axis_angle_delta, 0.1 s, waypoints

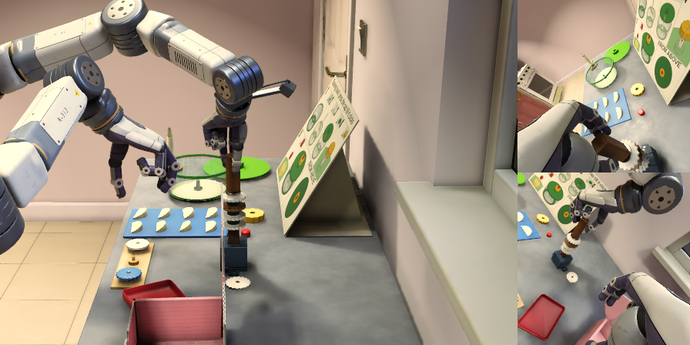R 448 -127 266, 0 0 -100, 91 42 0, 58, tips 15 10 124, 24 83 126, 6 83 125, -10 40 66, -21 39 60. L 600 101 228, 0 0 -100, 27 -96 0, 31, tips 15 -24 125, 23 -70 126, 6 -70 126, -10 -43 57, -22 -41 51. Base. Camera 622 -1368 736, 2 94 -34, 100 -2 0

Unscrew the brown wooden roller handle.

right position: 0.0 0.0 0.1; rotation: 0.31 0.02 -0.95 0.7; gripper: 5.8; thumb: 0.0 0.0 0.0; index: 0.0 0.0 0.0; middle: 0.0 -0.1 0.0; ring: 0.0 0.0 0.0; little: 0.1 0.0 0.0
left position: 0.0 0.0 0.0; rotation: 0.00 0.00 -1.00 51.3; gripper: 3.7; thumb: 0.0 0.3 0.0; index: 0.1 -0.3 0.0; middle: 0.0 -0.3 0.0; ring: 0.0 0.2 0.7; little: 0.1 0.2 0.5
base: 0.0 0.0 0.0
